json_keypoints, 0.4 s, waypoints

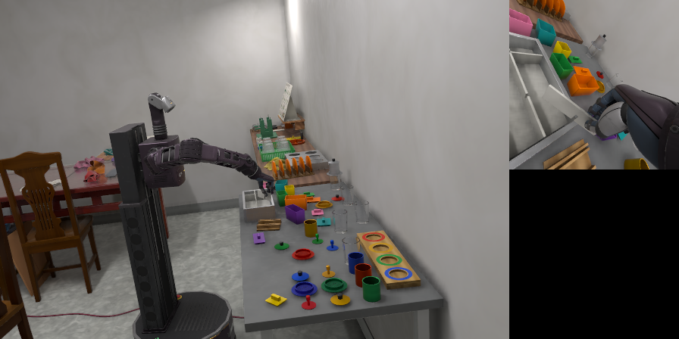R 536 -123 128, 4 3 -100, 81 59 6, 0, tips 12 32 104, 20 44 106, 5 45 105, -9 35 47, -18 35 43. Base. Camera 768 -2028 752, -14 96 -25, 99 11 -11
{"arm": {"points": [531.1, -126.6, 247.9, 528.3, -128.4, 127.5, 544.4, -116.7, 128.6], "thumb": [12.3, 32.2, 103.7], "index": [19.6, 44.2, 105.7], "middle": [4.7, 44.6, 105.1], "ring": [-8.6, 34.9, 47.2], "little": [-18.4, 35.3, 42.7]}, "base": [0.0, 0.0, 0.000]}

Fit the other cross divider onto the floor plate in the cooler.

{"arm": {"points": [509.4, -105.1, 248.9, 507.2, -105.6, 128.5, 527.0, -102.6, 129.8], "thumb": [14.4, 43.1, 99.7], "index": [19.0, 39.0, 103.6], "middle": [5.2, 40.2, 102.6], "ring": [-9.0, 35.2, 46.9], "little": [-18.2, 35.5, 42.8]}, "base": [0.2, 0.0, 0.000]}
